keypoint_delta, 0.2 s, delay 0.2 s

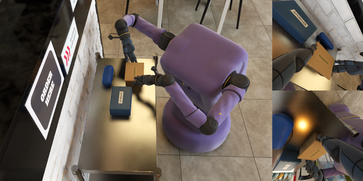R -59 985 1065, 2 11 -99, 51 85 11, 27, tips 52 88 64, 26 130 84, 7 130 84. L 39 1000 968, -15 18 97, 69 -68 23, 27, tips 52 -88 63, 26 -131 83, 7 -131 83. Camera 1898, -1 77 64, 100 1 0

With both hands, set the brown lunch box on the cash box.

R498481489506509501495489498t500500500i500499501m500499501 L501482511497502499503496501t499500500i500500499m500500499
